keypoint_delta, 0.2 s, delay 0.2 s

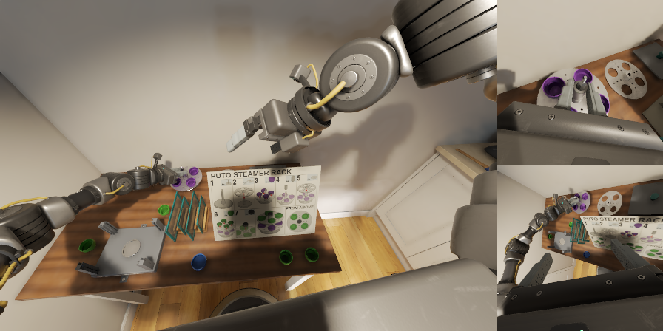R 16 235 273, -56 77 29, 80 42 42, 110. L -328 621 540, 46 56 69, 83 0 -55, 24. Base. Camera 1536, 0 73 68, 100 0 0

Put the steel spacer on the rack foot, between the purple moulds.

R500500499 L500501500509501493490501505
